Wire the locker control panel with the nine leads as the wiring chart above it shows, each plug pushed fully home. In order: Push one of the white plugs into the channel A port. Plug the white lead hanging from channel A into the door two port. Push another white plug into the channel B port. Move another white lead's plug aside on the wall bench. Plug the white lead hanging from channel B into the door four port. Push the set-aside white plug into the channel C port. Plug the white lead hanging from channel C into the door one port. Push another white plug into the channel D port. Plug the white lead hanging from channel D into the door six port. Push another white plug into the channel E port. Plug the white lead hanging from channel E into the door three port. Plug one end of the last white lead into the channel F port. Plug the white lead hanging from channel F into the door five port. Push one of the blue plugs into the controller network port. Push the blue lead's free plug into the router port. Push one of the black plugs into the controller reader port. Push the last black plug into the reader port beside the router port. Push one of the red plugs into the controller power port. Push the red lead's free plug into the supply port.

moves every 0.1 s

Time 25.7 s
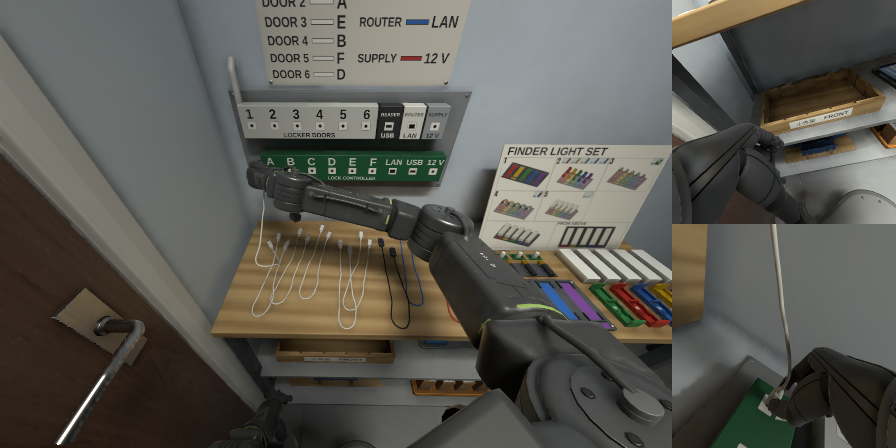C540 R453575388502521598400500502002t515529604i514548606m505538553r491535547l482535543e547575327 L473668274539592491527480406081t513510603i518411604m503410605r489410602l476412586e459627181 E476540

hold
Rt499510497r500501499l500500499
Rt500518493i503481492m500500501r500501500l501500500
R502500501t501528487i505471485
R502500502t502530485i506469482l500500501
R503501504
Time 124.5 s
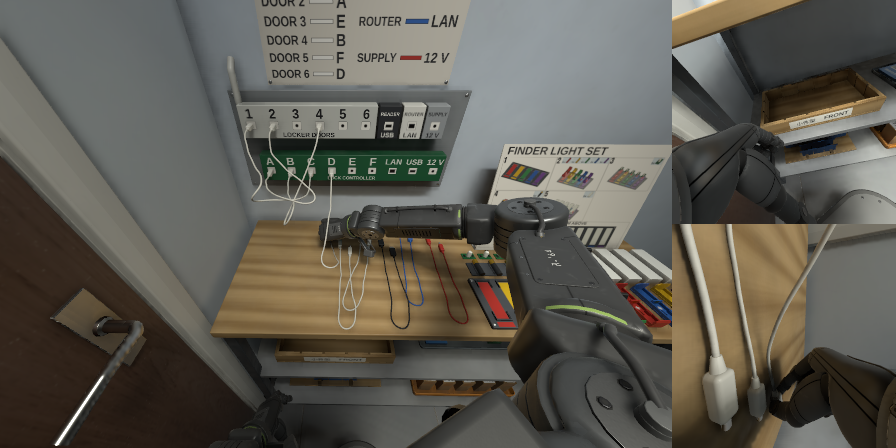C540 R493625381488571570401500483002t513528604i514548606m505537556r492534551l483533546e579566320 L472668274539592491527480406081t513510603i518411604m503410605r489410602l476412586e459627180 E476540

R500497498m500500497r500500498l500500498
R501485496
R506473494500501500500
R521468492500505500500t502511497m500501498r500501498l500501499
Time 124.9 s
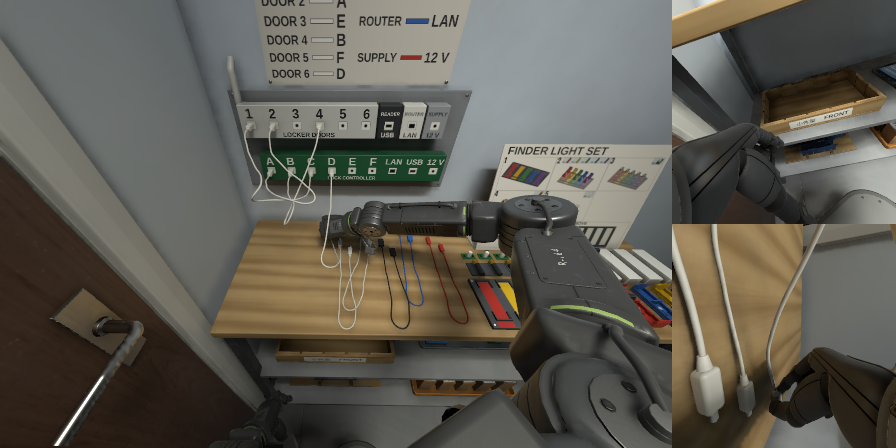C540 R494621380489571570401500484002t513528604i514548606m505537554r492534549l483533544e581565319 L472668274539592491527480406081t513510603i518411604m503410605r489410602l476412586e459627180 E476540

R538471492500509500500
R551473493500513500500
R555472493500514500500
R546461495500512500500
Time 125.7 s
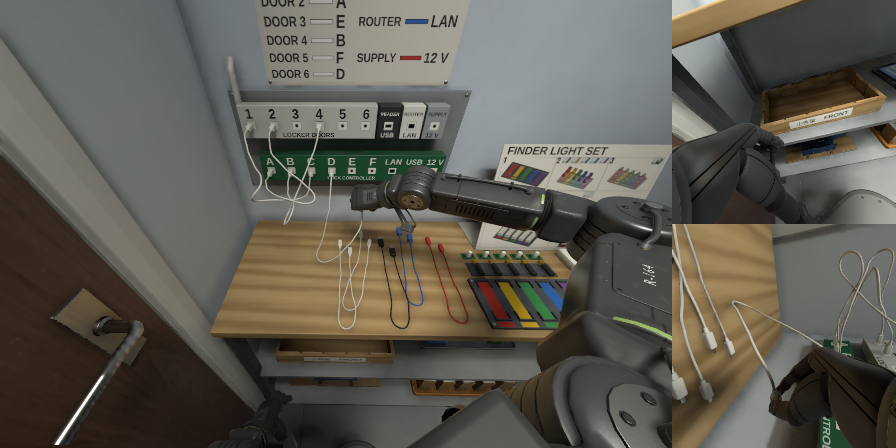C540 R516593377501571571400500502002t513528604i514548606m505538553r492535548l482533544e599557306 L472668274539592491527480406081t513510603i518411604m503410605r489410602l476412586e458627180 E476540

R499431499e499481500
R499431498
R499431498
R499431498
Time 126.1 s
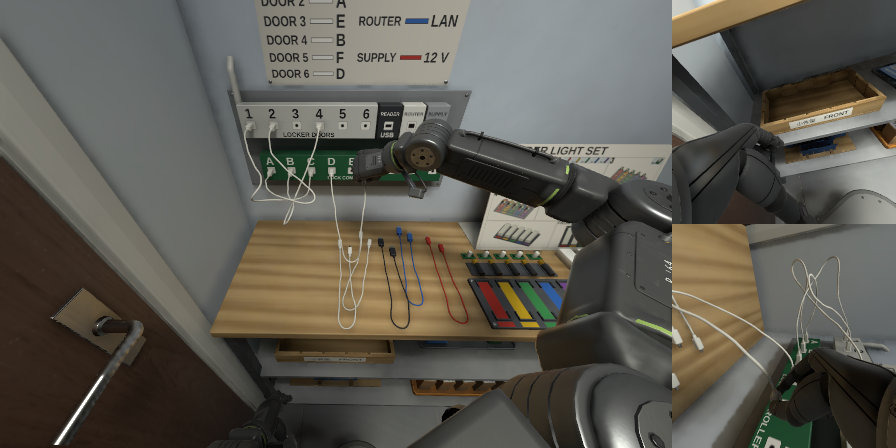C540 R516571377501571571400500502002t513528604i514548606m505538553r492535548l482533544e599551306 L472668274539592491527480406081t513510603i518411604m503410605r489410602l476412586e458627180 E476540

R500431499
R499433501
R500438505
R499453510e485481509
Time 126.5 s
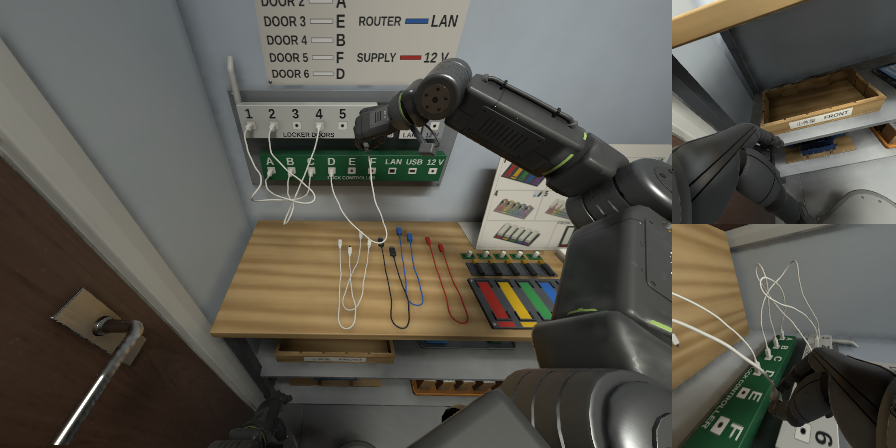C540 R516550378501571570400500502002t513528604i514548606m505538553r492535548l482533544e595546309 L472668274539592491527480406081t513510603i518411604m503410605r489410602l476412586e459627181 E476540

R499468514
R500483513
R500491509
hold
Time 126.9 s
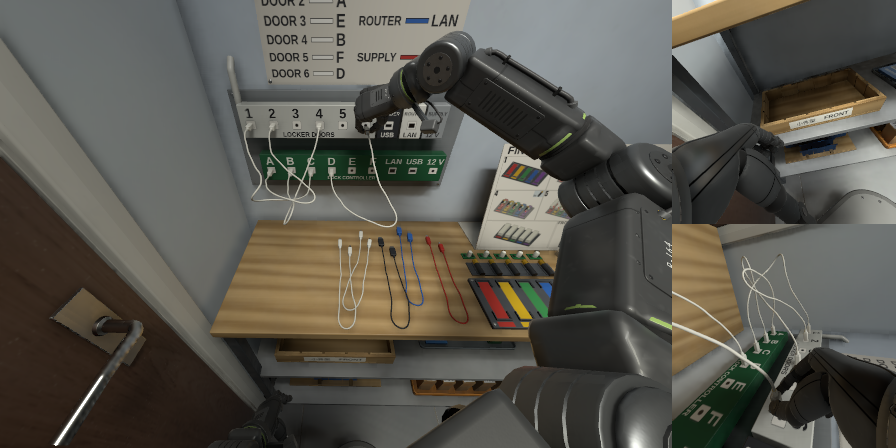C540 R516544383501571570400500502002t513528604i514548606m505538553r492535548l482533544e591542311 L472668274539592491527480406081t513510603i518411604m503410605r489410602l476412586e459627180 E476540

hold
hold
Rt503511496i501489496r499501499l500501499
R499499499
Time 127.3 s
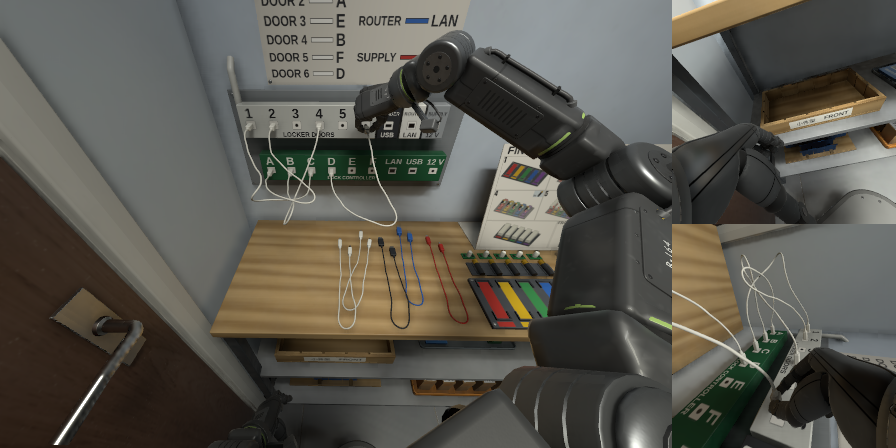C540 R516544383501571571400500502002t514528604i514548606m505538553r492535547l482534543e591541311 L472668274539592491527480406081t513510603i518411604m503410605r489410602l476412586e459627180 E476540

hold
hold
hold
hold
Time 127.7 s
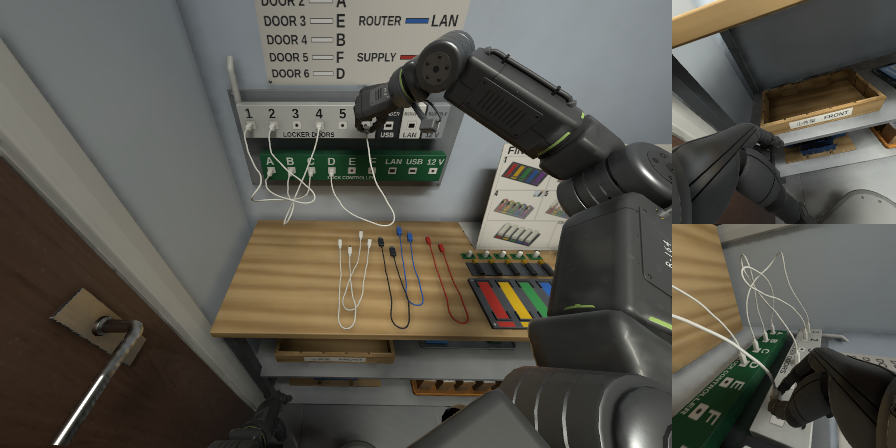C540 R516544383501571571400500502002t515528604i514548606m505538553r491536547l482534543e591541311 L472668274539592491527480406081t513510603i518411604m503410605r489410602l476412586e459627180 E476540

hold
Rt500511497r500501500l500501500
hold
R500499500
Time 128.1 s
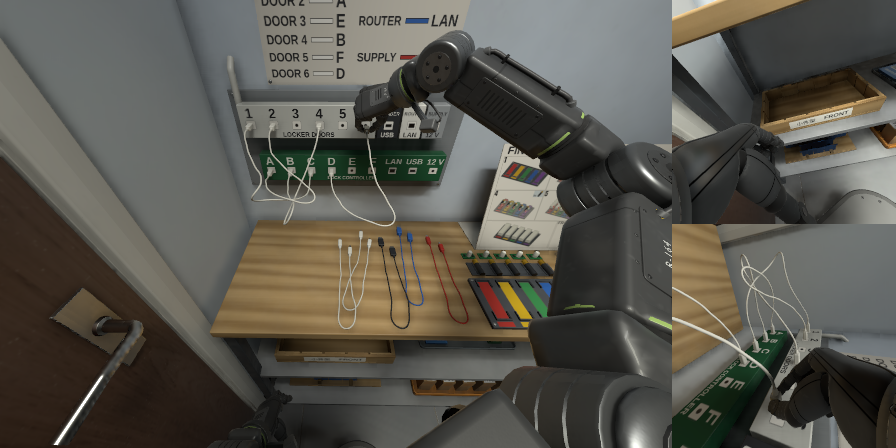C540 R516544383501571571400500502002t514528604i514548606m505538553r491536547l482535543e591541311 L472668274539592491527480406081t513510603i518411604m503410605r489410602l476412586e459627180 E476540

R500499502
R500499505
R500499506
R499500506505500500500
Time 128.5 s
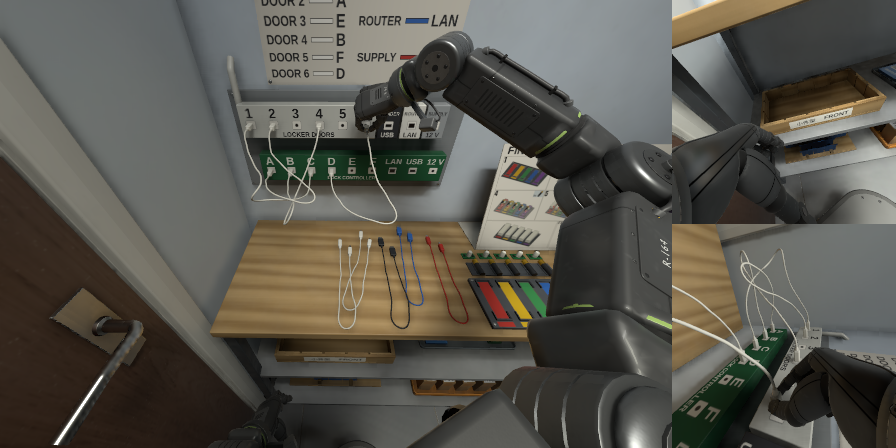C540 R516544385501571571400500502002t514528604i514548606m505538553r491536547l482535543e590541312 L472668274539592491527480406081t513510603i518411604m503410605r489410602l476412586e459627180 E476540

R499500503512500499500
R500501501520501499500
R501502500524501499500
R500503499526500500500
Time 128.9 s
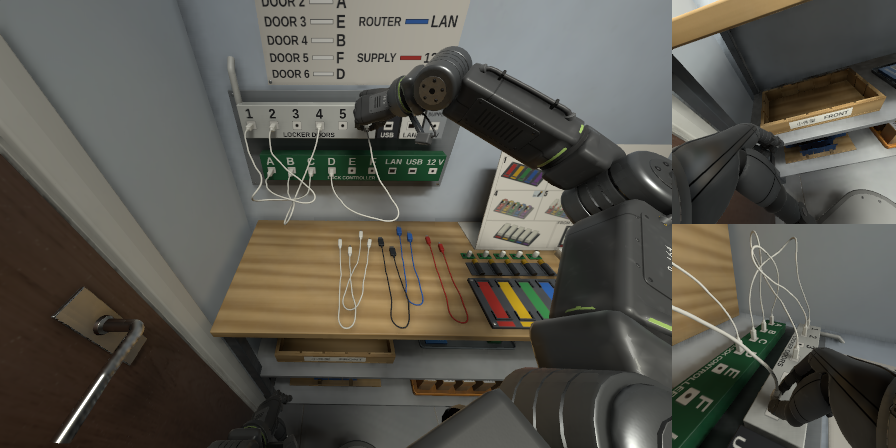C540 R516544386503555583400500503002t514528604i514548606m505538553r491536547l482535543e593544310 L472668274539592491527480406081t513510603i518411604m503410605r489410602l476412586e459627181 E476540

R500503499526500500500
R500503499526499500500
R500503499526499499500
R499502499522499499500
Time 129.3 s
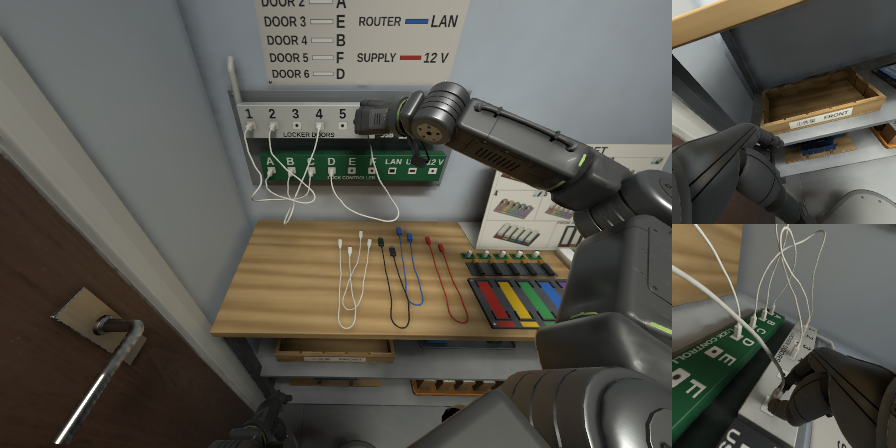C540 R516544386502529596400500503002t515528604i514548606m505538553r491536547l482535543e598548307 L472668274539592491527480406081t513510603i518411604m503410605r489410602l476412586e459627181 E476540

hold
R499500500507500500500
Rt499511496
hold
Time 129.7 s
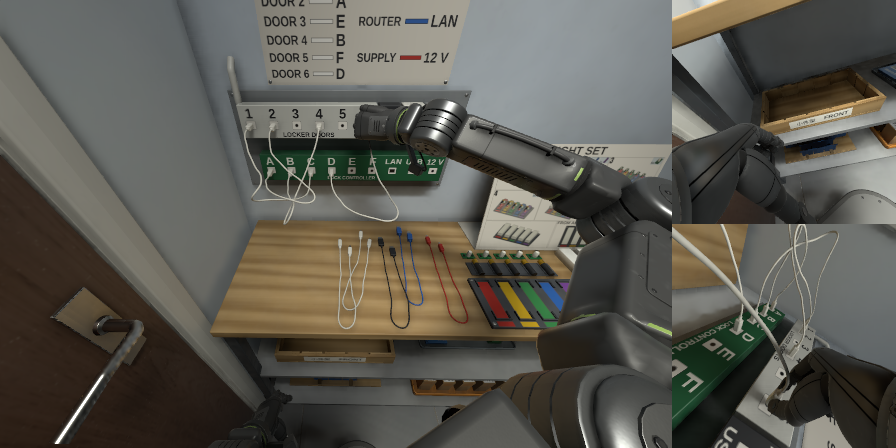C540 R516544386502521598400500502002t514528604i514548606m505538553r491536547l482535543e599550305 L472668274539592491527480406081t513510603i518411604m503410605r489410602l476412586e459627181 E476540

hold
hold
R500500501t499514496i502486495
R500501501t500523490i504477488m500500501r500500501l501499501
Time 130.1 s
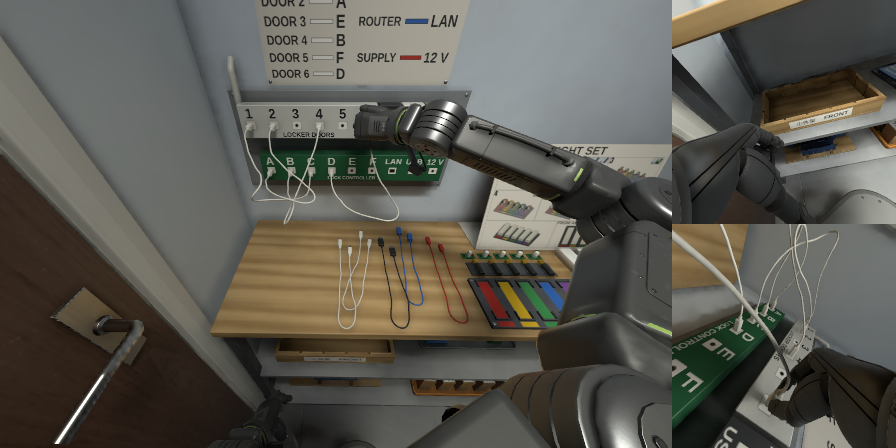C540 R516544386502521598400500502002t514528604i514548606m505538553r491536547l482535543e599550305 L472668274539592491527480406081t513510603i518411604m503410605r489410602l476412586e459627181 E476540

R501502503t502531485i506470483
R501502505i506469482r500499500
R502502508r500500499l500500499
R502503510m500500499
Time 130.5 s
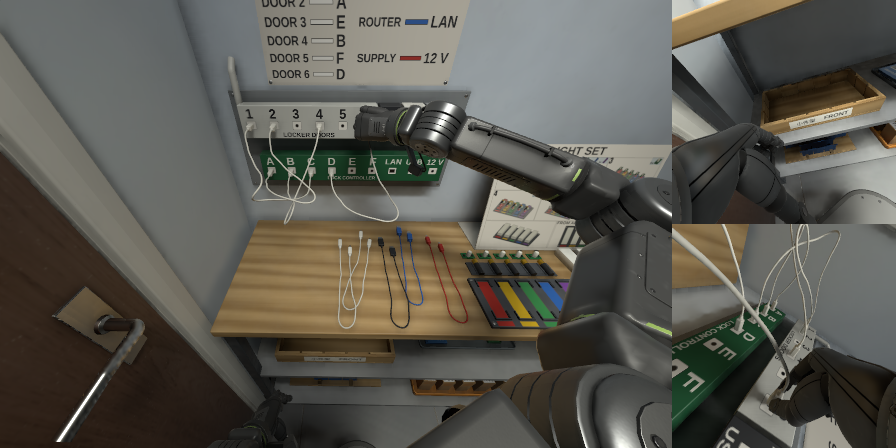C540 R516545387502520598400500502001t514529604i514547605m505538554r491536547l482535543e599551306 L472668274539592492527480406081t513510603i518411604m503410605r489410602l476412586e459627181 E476540

R502504512
R502504514
R502504515
R502504514
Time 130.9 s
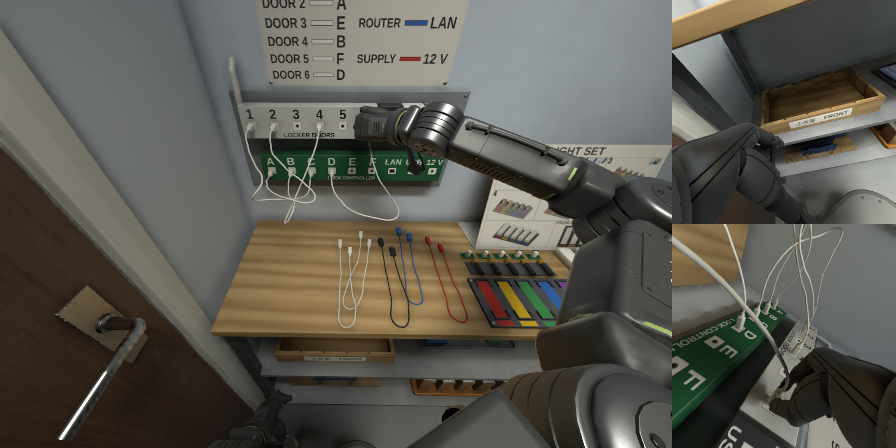C540 R517545389502520598400500502000t513530604i514547605m505538553r491536547l482535543e599551307 L472668275539592492527480406081t513510603i518411604m503410605r489410602l476412586e459628182 E476540

R502504513
hold
R501504513
hold
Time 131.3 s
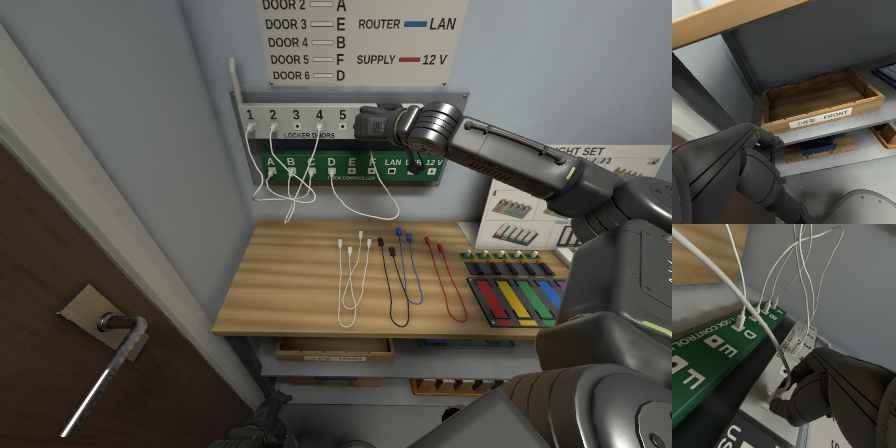C540 R517545390502520598400500502000t513530604i514547605m505538553r491536547l482535543e598551308 L472668275539592492527480406081t513510603i518411604m503410605r489410602l476412586e459628183 E476540

hold
hold
R501503509t502523490i504476488
R501502506t500508497i501491497
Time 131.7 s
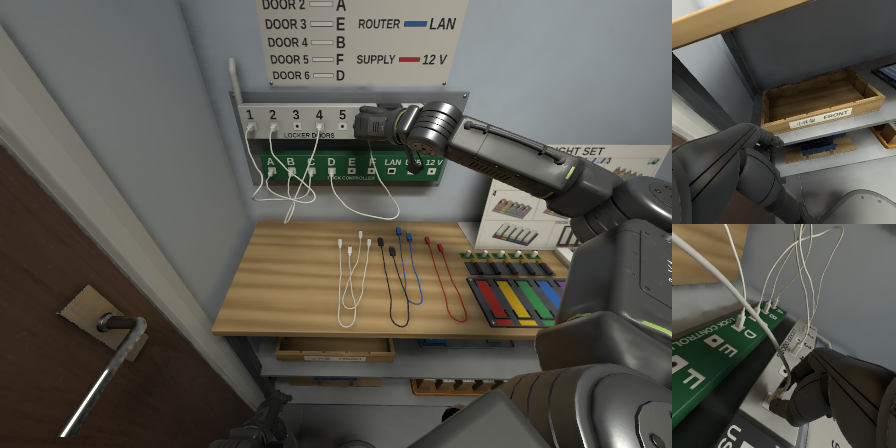C540 R516545390502520598400500502001t513529604i514547606m505538553r491536547l482535543e598551308 L472668275539592492527480406081t513510603i518411604m503410605r489410602l476412586e459628182 E476540

R500501502t500499500i500501500
R500500500t500499500
R500500498t500499500i500502500
R500497494t500498500i500502500
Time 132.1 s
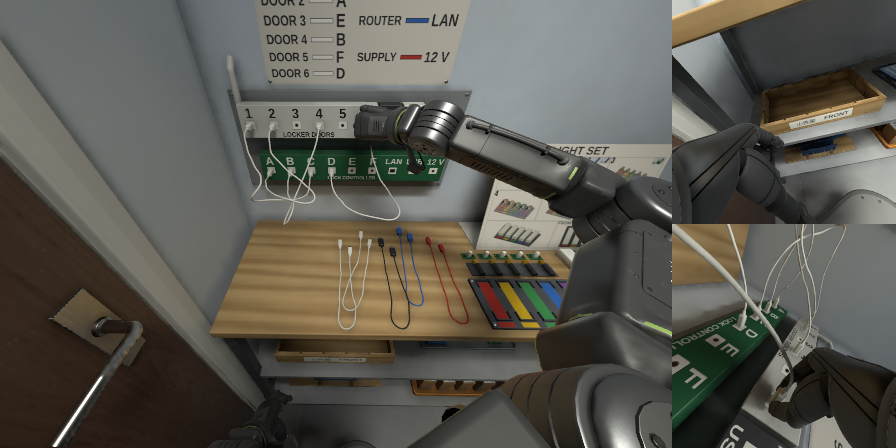C540 R517545389502521598400500502005t513527604i513550606m505538553r491536547l482535543e599550306 L472668274539592491527480406081t513510603i518411604m503410605r489410602l476412586e459627180 E476540

R501488484t500495500i499506499m500500501r500499501l500500501
R504479475499500500500t500494500i499507499m500500502r500500503l501498502
R515477469492500500500t500496500m500499506r500499503l500499504
R527481467485500500500i500502500m500499504r500499506
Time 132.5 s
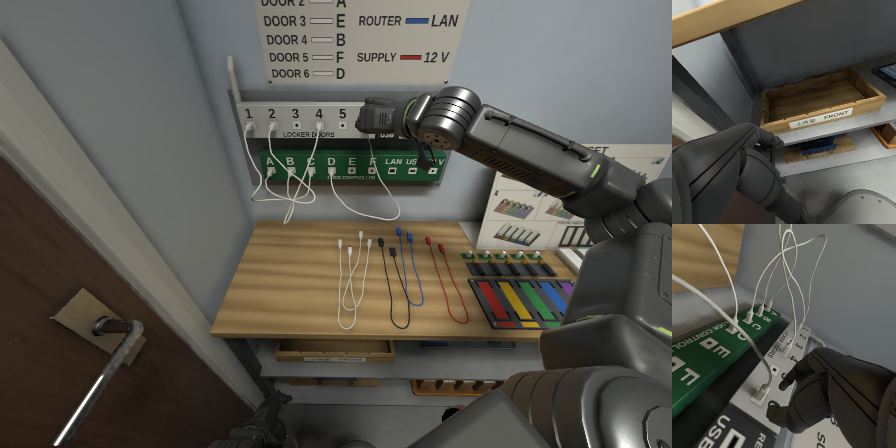C540 R519540382503524597400500503013t513522604i513557605m505537556r492535550l482533545e601550304 L472668274539592491527480406081t513510603i518411604m503410605r489410602l476412586e459627180 E476540

R537493466479500500500m500499506l500500502
R539506467476499501500m500500504r500499504l500500503
R532528472479500501500m500500504r500500502
R520547477483500501500
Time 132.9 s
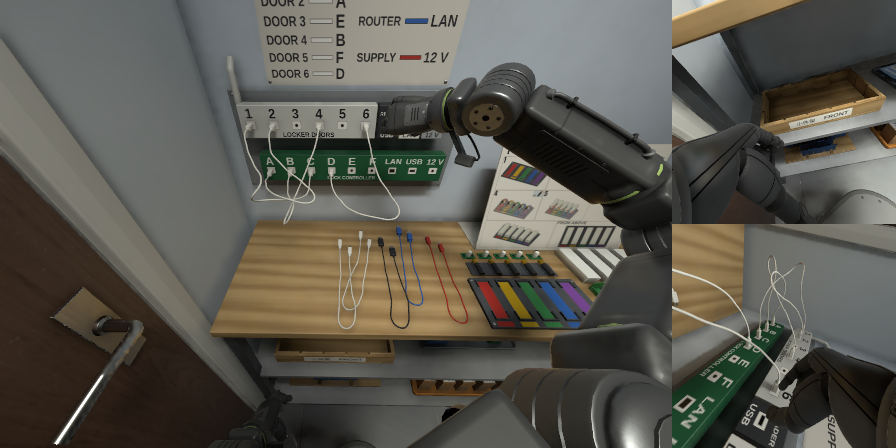C540 R531544372502546589400500503013t513522604i513557605m505536561r492534555l481533549e607551296 L472668274539592491527480406081t513510603i518411604m503410605r489410602l476412586e458627181 E476540

R510561483487501500500r500500501
R505567486490501500500m500500501l501500501
R503570488491502500500
R502570488492501500500
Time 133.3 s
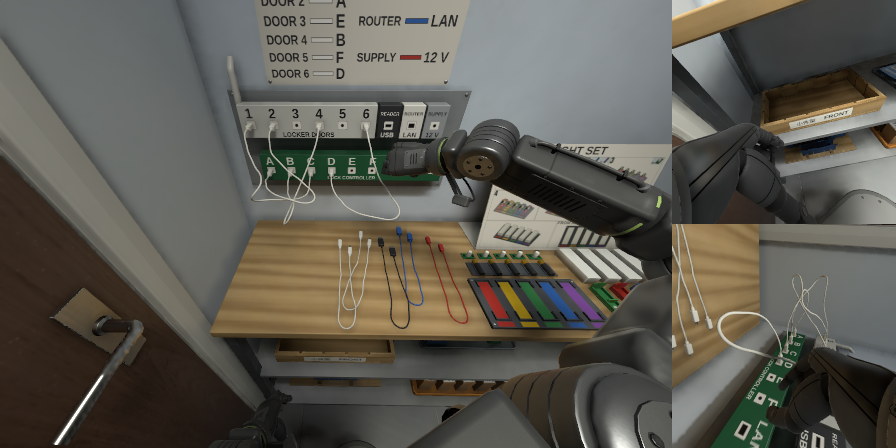C540 R533566368503556583400500504012t513522604i513557605m505536562r492534555l482533550e611555289 L472668274539592491527480406081t513510603i518411604m503410605r489410602l476412586e458627181 E476540

R501571489492501500500
R501570489492501500500
R501570489492501500500
R501570488492501500500
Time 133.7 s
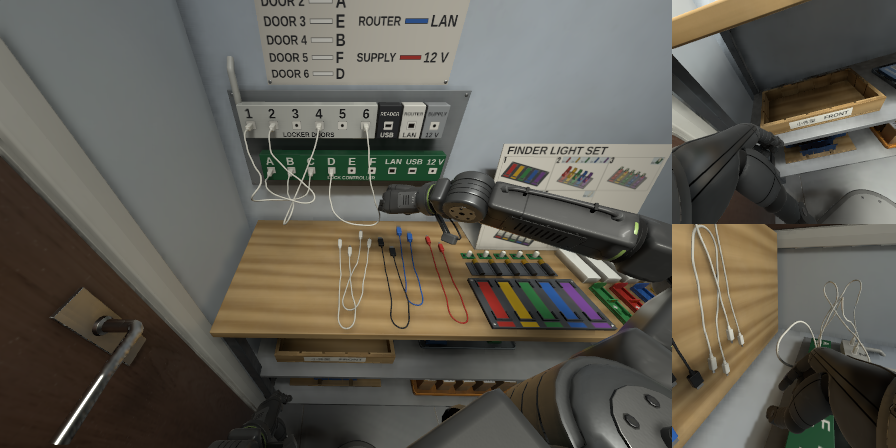C540 R533589365504563578400500506012t513522604i513557605m505536562r492534555l482533550e613557286 L472668274539592491527480406081t513510603i518411604m503410605r489410602l476412586e458627181 E476540

R500570488492501500500
R497569489492501500500
R483562492493501500500
R466551495494501500500e478506538
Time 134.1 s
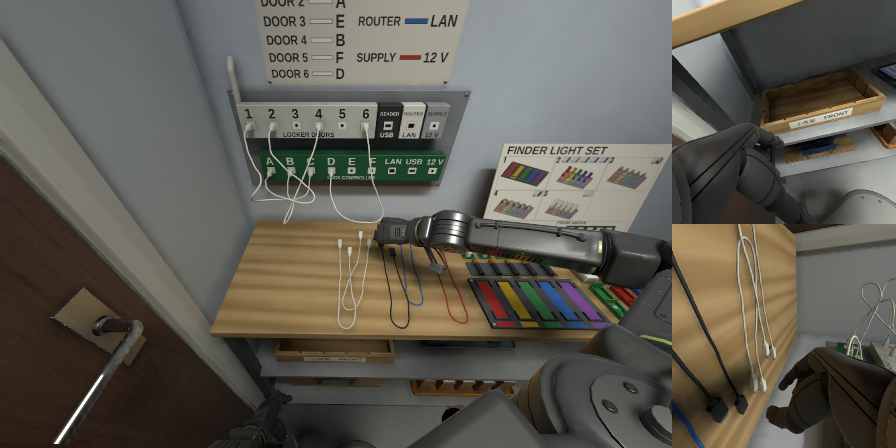C540 R531611362505569572400500507012t513522604i513557605m505536562r492534556l482533550e611559288 L472668274539592491527480406081t513510603i518411604m503410605r489410602l476412586e458627181 E476540

R449535498e468505549
R441520501e461504551
R446509502e464503543
R457503502
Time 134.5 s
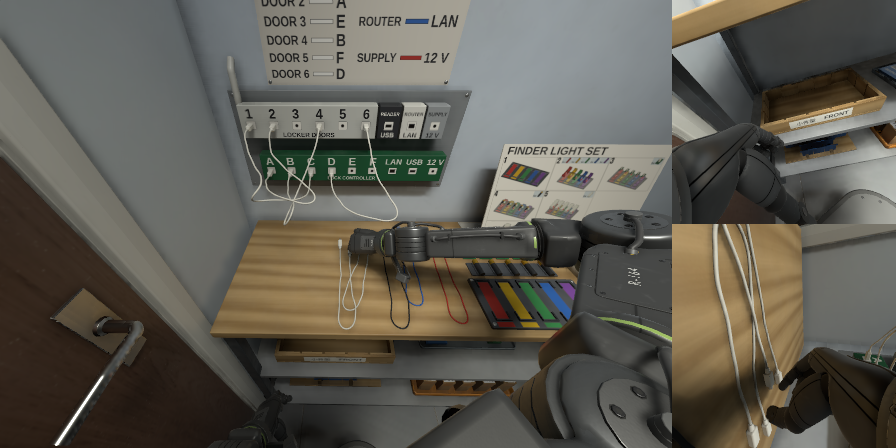C540 R514619362506571570400501507012t513522604i513557605m505536562r492534556l482533550e601561304 L472668274539592491527480406081t513510603i518411604m503410605r489410602l476412586e459627180 E476540

R473500501
R484499500
hold
hold
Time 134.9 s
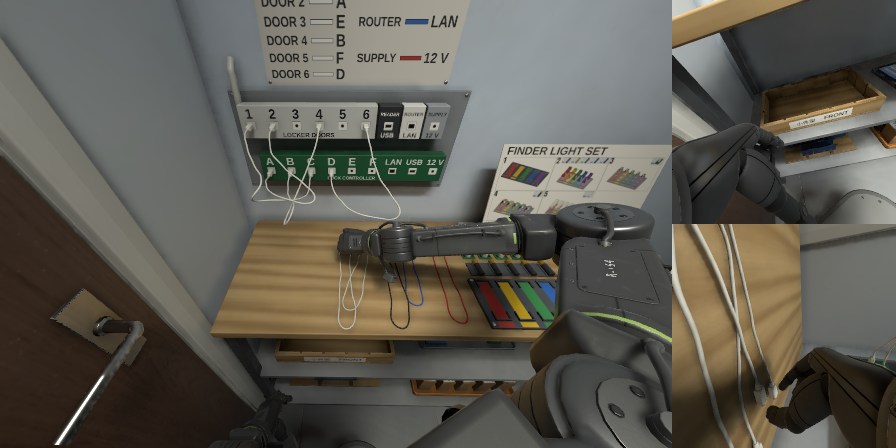C540 R509619363506571570400500507012t513522604i513557605m505536562r492534556l482533550e596561309 L472668274539592491527480406081t513510603i518411604m503410605r489410602l476412586e459627180 E476540

hold
hold
hold
hold
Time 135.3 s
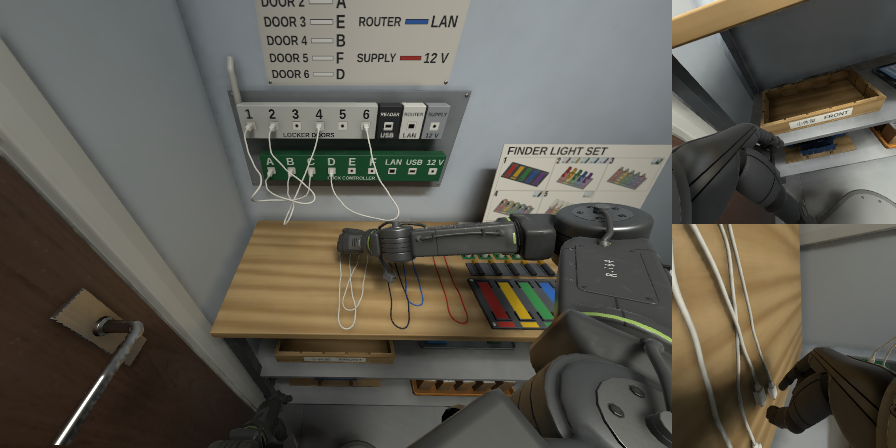C540 R509619363505571570400500507012t513522604i513557605m505536562r492534556l482533550e595561309 L472668274539592491527480406081t513510603i518411604m503410605r489410602l476412586e459627181 E476540

hold
hold
hold
hold
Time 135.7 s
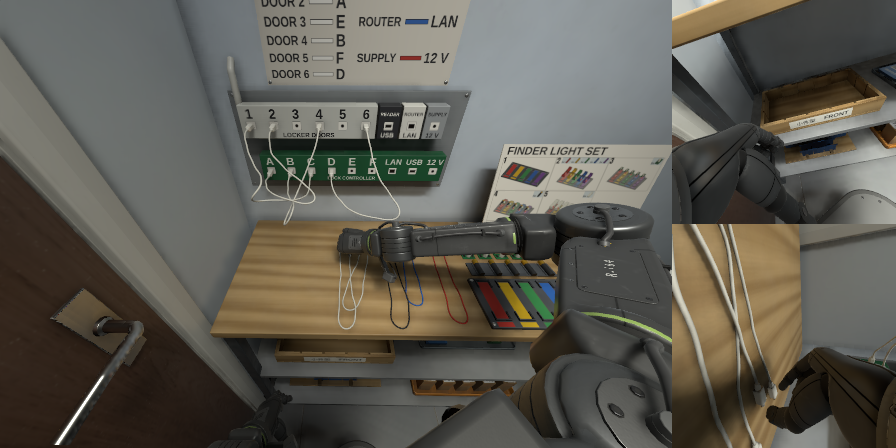C540 R509619363505571570400500507012t513522604i513557605m505536562r492534556l482533550e596561309 L472668274539592491527480406081t513510603i518411604m503410605r489410602l476412586e459627181 E476540

hold
R498507499
R498513500500501500500
R498517500
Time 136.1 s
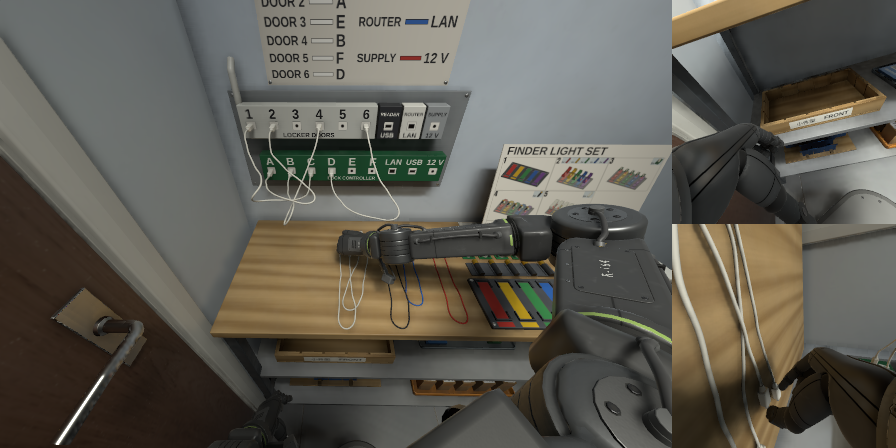C540 R508622363506571570400500508012t513522604i513557605m505536562r492534556l482533550e595562310 L472668274539592491527480406081t513510603i518411604m503410605r489410602l476412586e459627181 E476540

R499515500
R499510499
hold
hold
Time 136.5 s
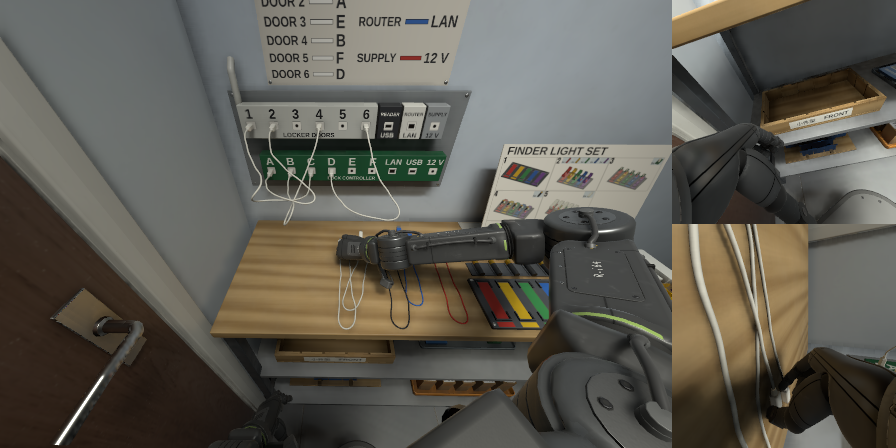C540 R508625363506571570400500508012t513522604i513557605m505536562r492534556l482533550e594564310 L472668274539592491527480406081t513510603i518411604m503410605r489410602l476412586e459627180 E476540

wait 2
Rt500504500i500496500
hold
Ri500496500
Rt499503500i500496500
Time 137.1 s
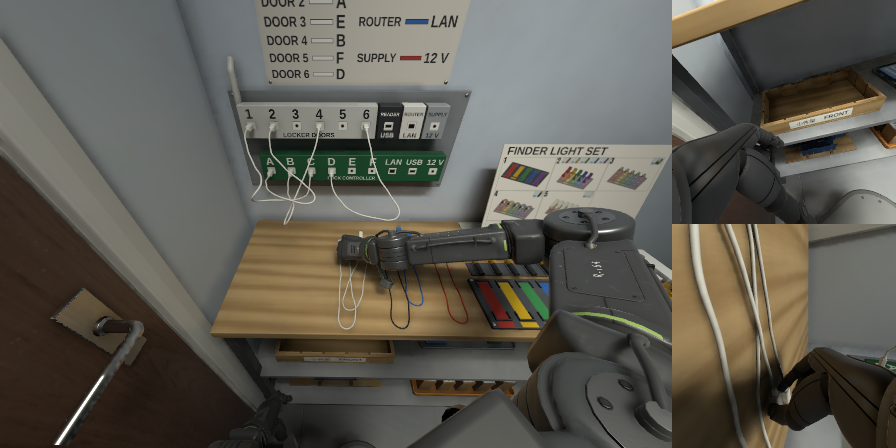C540 R508626363506571570400500508007t513525604i513553605m505536562r492534556l482533550e594564310 L472668274539592491527480406081t513510603i518411604m503410605r489410602l476412586e459627181 E476540

Rt499503500i500496500
Ri500496500
Rt500504500i500495500
Rt501500500i500499500
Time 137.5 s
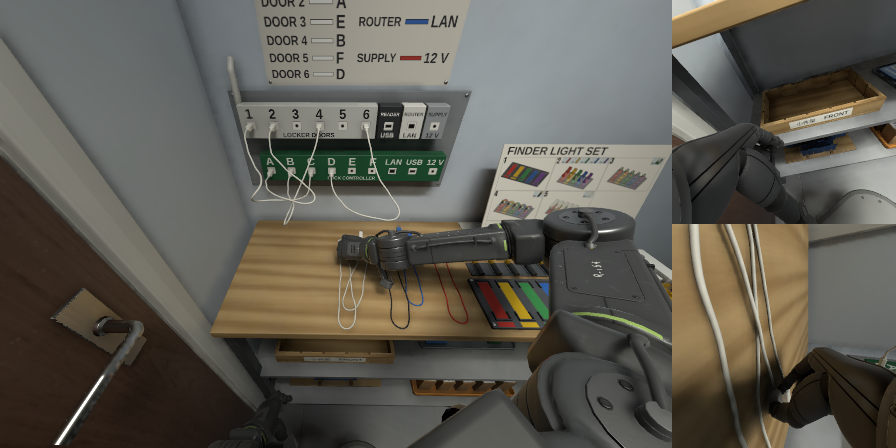C540 R508625363506571570400500508003t512527604i513550606m505536562r492534556l482533550e594564310 L472668274539592491527480406081t513510603i518411604m503410605r489410602l476412586e459627181 E476540

Rt501504499i501495498m500500499r500500499
Rt501509497i501491496m500500497r500500497l500500498
Rt501510497
Rt501511497i502491497m500500497
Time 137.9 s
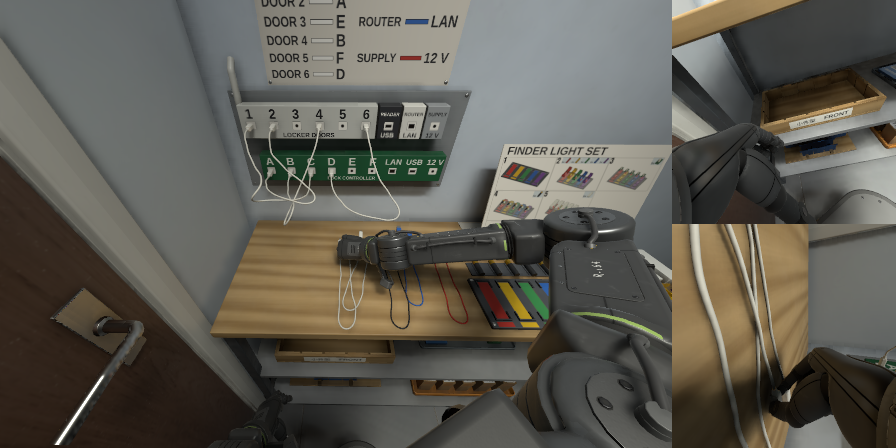C540 R508626363506571570400500508002t513528604i513548605m505536560r492534553l482533548e594564310 L472668274539592491527480406081t513510603i518411604m503410605r489410602l476412586e459627180 E476540

Rm500500497r500500498l501500498
Rr500500498
Rm500500497r500500498l501500498
hold
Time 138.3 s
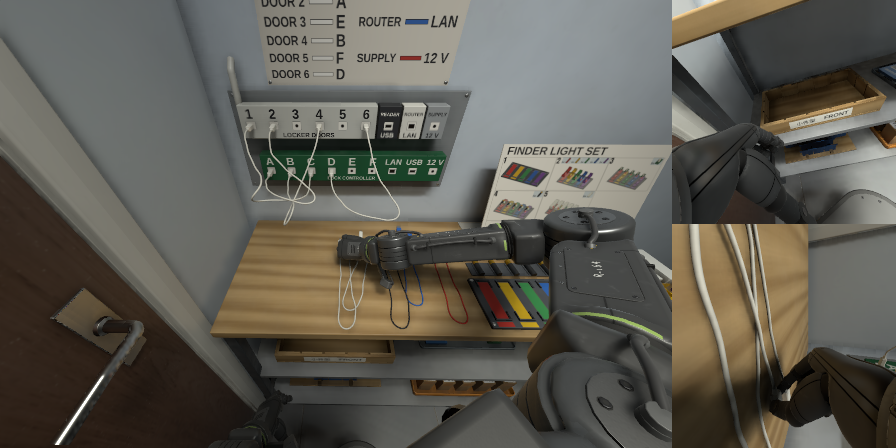C540 R508625363506571570400500508001t513529604i514549605m505537557r492534551l483533546e594564310 L472668274539592491527480406081t513510603i518411604m503410605r489410602l476412586e459627181 E476540

R500497499t501509497m500500497r500500498l500500498
R501486498
R505474499
R519469508501499500500m500501498r500501498l500501499
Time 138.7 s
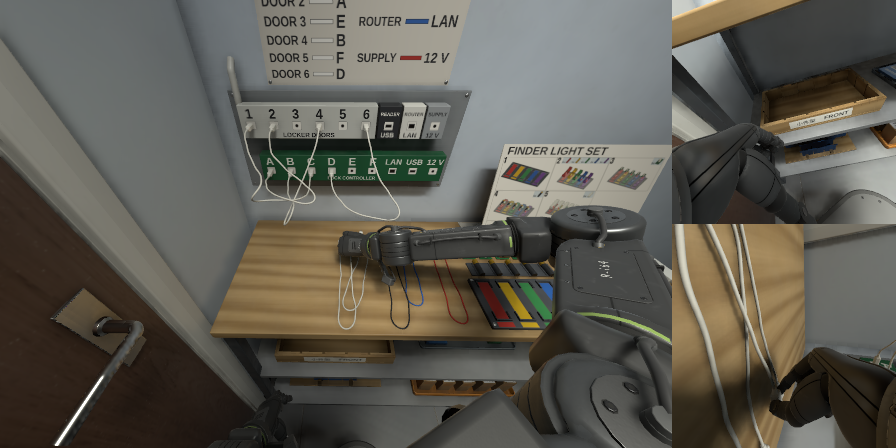C540 R509621363506571570400500508001t513529604i514549605m506537554r492534549l482533544e595563309 L472668274539592491527480406081t513510603i518411604m503410605r489410602l476412586e459627180 E476540

R534472519500497500500
R546477529500496500500
R550478533500495500500
R544468531
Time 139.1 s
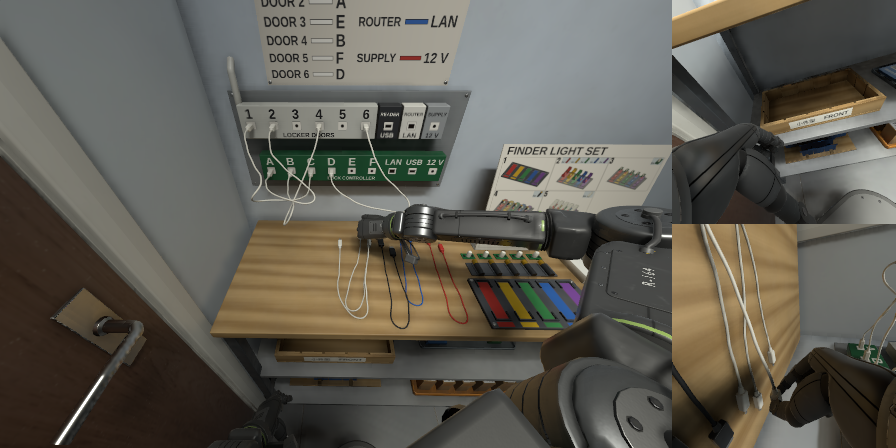C540 R523614372503571570400501504002t513529604i514549605m506538553r492535548l482534544e602558302 L472668274539592491527480406081t513510603i518411604m503410605r489410602l476412586e458627181 E476540

R534455526501497501500r500501499l500501499
R520443517
R510436510
R503433506
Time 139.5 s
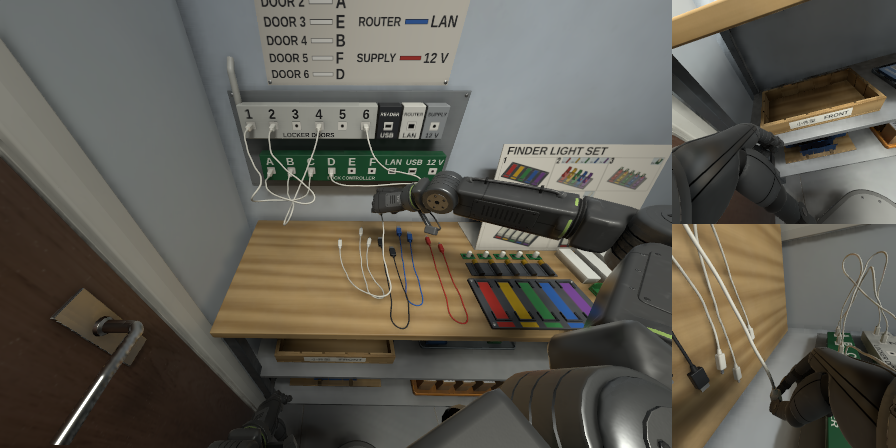C540 R530596378501571571400500502002t513529604i514549605m506538553r492535547l482535543e606555298 L472668274539592491527480406081t513510603i518411604m503410605r489410602l476412586e458627181 E476540

R498433505e497485501
R486438504
R472447504
R457464503
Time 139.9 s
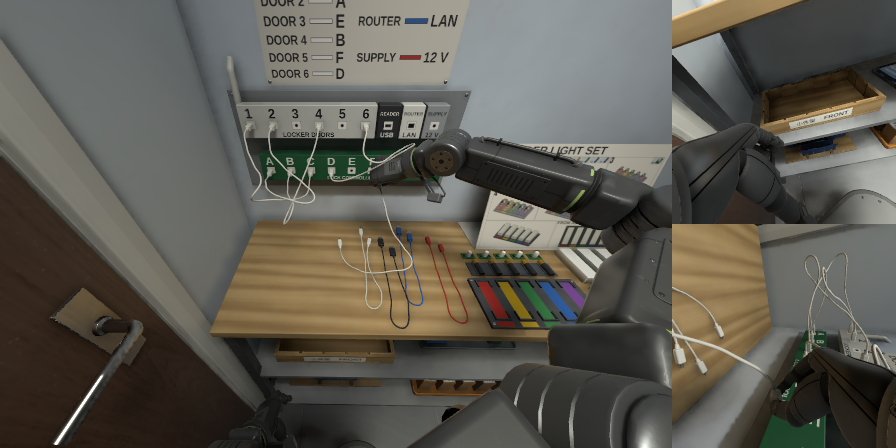C540 R525577380501571571400500502002t513529604i514549605m506538553r492535547l482535543e603550300 L472668274539592491527480406081t513510603i518411604m503410605r489410602l476412586e458627181 E476540

R448481503
R452493504
R464499506t502509497r499501500
R478500505
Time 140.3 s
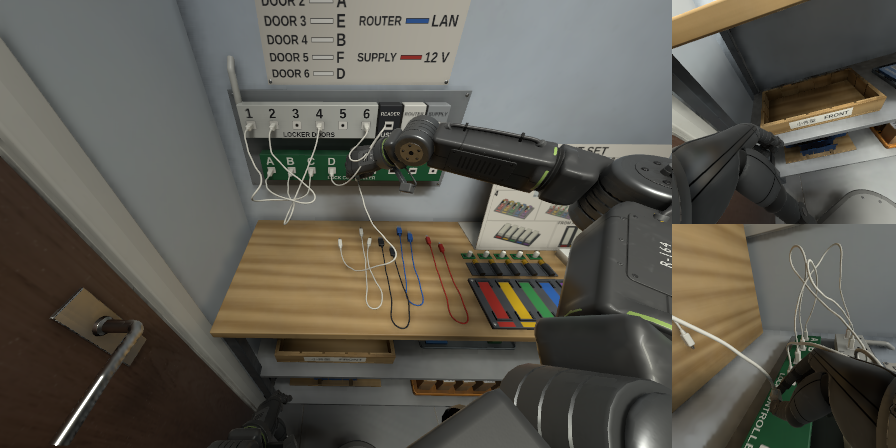C540 R512574382501571571400500502002t513529604i514549605m506538553r492536547l482535543e595544308 L472668274539592491527480406081t513510603i518411604m503410605r489410602l476412586e459627180 E476540

R489500503
R495500501
R497499500
hold
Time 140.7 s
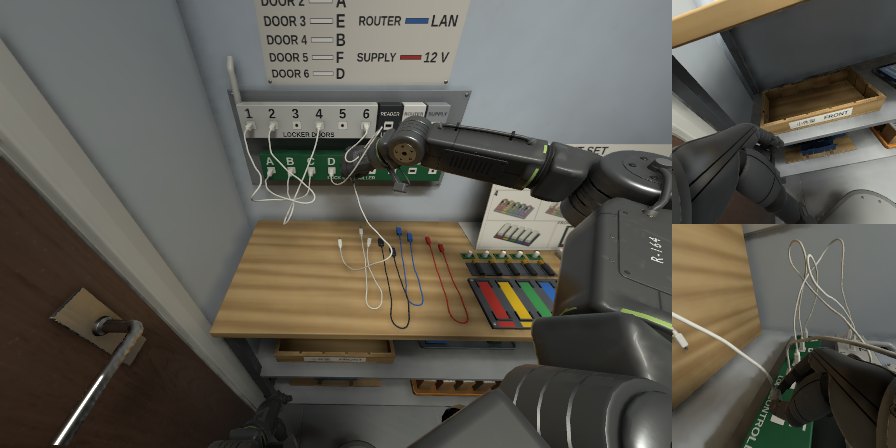C540 R509574383501571571400500502002t513529604i514549605m506538553r491536547l482535543e592543310 L472668274539592491527480406081t513510603i518411604m503410605r489410602l476412586e459627180 E476540

R499499499
hold
hold
hold
hold
